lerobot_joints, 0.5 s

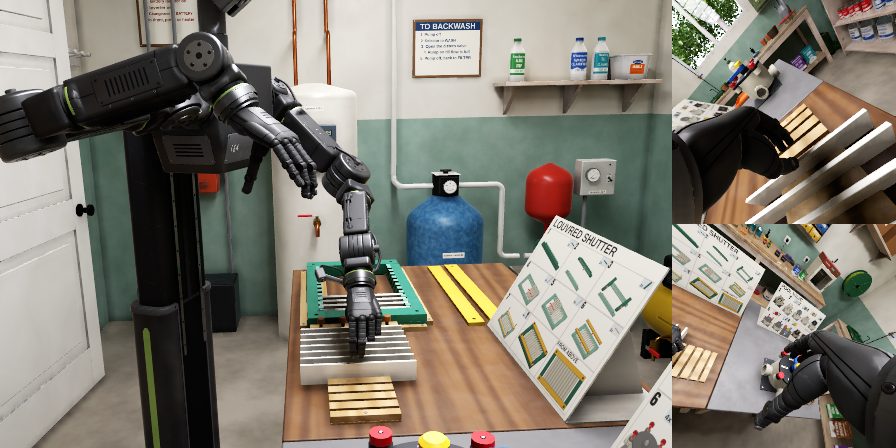R joints 121 105 -105 123 -101 72 -161, 400 -440 413, 0 0 -100, 100 0 0, 81, tips 13 -10 103, 18 89 104, 3 90 105, -11 90 102, -24 88 86. L joints 51 -5 -95 60 48 -26 10, 442 -211 72, 5 -13 -99, -37 92 -14, 15, tips 13 -26 105, 20 -53 105, 6 -53 105, -8 -34 55, -18 -32 50. Torso joints 901. Base. Camera 747 -1185 539, -32 92 -21, 94 33 -2
{"right_j1.pos": 121.1, "right_j2.pos": 105.2, "right_j3.pos": -105.3, "right_j4.pos": 123.0, "right_j5.pos": -100.6, "right_j6.pos": 71.7, "right_j7.pos": -160.7, "right_grip.pos": 100, "right_thumb_x.pos": 12.6, "right_thumb_y.pos": -10.4, "right_thumb_z.pos": 103.3, "right_index_x.pos": 17.7, "right_index_y.pos": 89.0, "right_index_z.pos": 104.3, "right_middle_x.pos": 3.3, "right_middle_y.pos": 89.6, "right_middle_z.pos": 105.3, "right_ring_x.pos": -10.5, "right_ring_y.pos": 89.9, "right_ring_z.pos": 102.2, "right_little_x.pos": -23.7, "right_little_y.pos": 87.8, "right_little_z.pos": 85.8, "left_j1.pos": 50.6, "left_j2.pos": -4.6, "left_j3.pos": -95.1, "left_j4.pos": 59.9, "left_j5.pos": 48.1, "left_j6.pos": -25.6, "left_j7.pos": 9.7, "left_grip.pos": 19, "left_thumb_x.pos": 12.9, "left_thumb_y.pos": -25.6, "left_thumb_z.pos": 104.6, "left_index_x.pos": 20.1, "left_index_y.pos": -53.3, "left_index_z.pos": 105.4, "left_middle_x.pos": 5.5, "left_middle_y.pos": -53.3, "left_middle_z.pos": 105.1, "left_ring_x.pos": -8.4, "left_ring_y.pos": -34.1, "left_ring_z.pos": 55.1, "left_little_x.pos": -18.3, "left_little_y.pos": -32.2, "left_little_z.pos": 49.9, "t1.pos": 901.0, "forward.pos": 0.0, "left.pos": 0.0, "turn_left.pos": 0.0}

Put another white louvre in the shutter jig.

{"right_j1.pos": 121.1, "right_j2.pos": 105.2, "right_j3.pos": -105.4, "right_j4.pos": 123.0, "right_j5.pos": -100.6, "right_j6.pos": 71.6, "right_j7.pos": -160.7, "right_grip.pos": 100, "right_thumb_x.pos": 12.5, "right_thumb_y.pos": -10.3, "right_thumb_z.pos": 103.3, "right_index_x.pos": 17.8, "right_index_y.pos": 89.0, "right_index_z.pos": 104.3, "right_middle_x.pos": 3.3, "right_middle_y.pos": 89.6, "right_middle_z.pos": 105.3, "right_ring_x.pos": -10.6, "right_ring_y.pos": 89.9, "right_ring_z.pos": 102.2, "right_little_x.pos": -23.7, "right_little_y.pos": 87.8, "right_little_z.pos": 85.8, "left_j1.pos": 46.4, "left_j2.pos": -6.8, "left_j3.pos": -92.0, "left_j4.pos": 52.7, "left_j5.pos": 51.2, "left_j6.pos": -23.1, "left_j7.pos": 0.7, "left_grip.pos": 19, "left_thumb_x.pos": 13.0, "left_thumb_y.pos": -25.6, "left_thumb_z.pos": 104.5, "left_index_x.pos": 20.3, "left_index_y.pos": -53.5, "left_index_z.pos": 105.0, "left_middle_x.pos": 5.4, "left_middle_y.pos": -54.0, "left_middle_z.pos": 105.7, "left_ring_x.pos": -8.4, "left_ring_y.pos": -34.1, "left_ring_z.pos": 55.1, "left_little_x.pos": -18.1, "left_little_y.pos": -32.3, "left_little_z.pos": 49.9, "t1.pos": 901.5, "forward.pos": 0.1, "left.pos": -0.1, "turn_left.pos": 0.0}
